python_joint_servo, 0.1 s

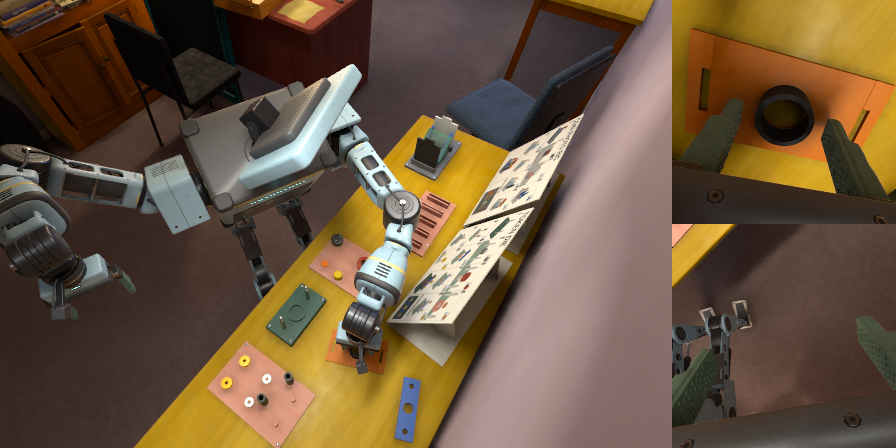R joints 55 129 -4 109 132 -98 13, 318 -467 333, 0 0 -100, 0 -100 0, 110. L joints 121 5 -95 62 92 -86 16, 602 14 36, 0 0 -100, -65 -76 0, 64. Torso joints 342. Base. Camera 859 -180 1112, -50 26 -83, 48 88 -1
right.servo_j([0.964, 2.255, -0.064, 1.907, 2.305, -1.715, 0.224])
right.gripper.move(0.110)
left.servo_j([2.109, 0.092, -1.651, 1.082, 1.600, -1.496, 0.281])
left.gripper.move(0.064)
torso.move(0.342)
base.move(0.000, 0.000, 0.000)

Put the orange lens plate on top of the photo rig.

left.servo_j([2.100, 0.091, -1.654, 1.079, 1.594, -1.490, 0.280])
